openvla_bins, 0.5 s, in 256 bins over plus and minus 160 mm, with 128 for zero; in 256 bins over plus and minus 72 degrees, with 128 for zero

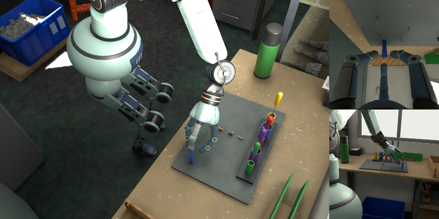R 96 119 939, -28 93 22, 56 34 -75, 32, tips 0 -24 146, 21 13 147, -21 12 147. Base. Camera 905, -8 -59 -80

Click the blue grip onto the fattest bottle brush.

120 145 127 128 128 128 58 128 128 128 128 128 128 128 128 128 128 128 128
